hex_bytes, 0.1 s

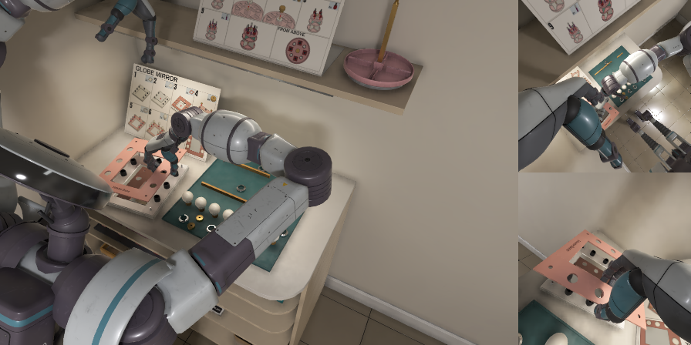R -315 904 924, 1 100 -1, -94 1 34, 49, tips 21 23 153, 34 92 155, 10 93 154. L -326 430 883, -28 74 -61, -55 -65 -53, 119, tips 21 14 152, 30 -130 154, 6 -130 154. Base. Camera 1017, 2 70 71, 100 -3 0

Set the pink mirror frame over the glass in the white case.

7ED8138497F680A7F7B60800800800800800800800800800800800800800800800000800800800800800800800800800800800800
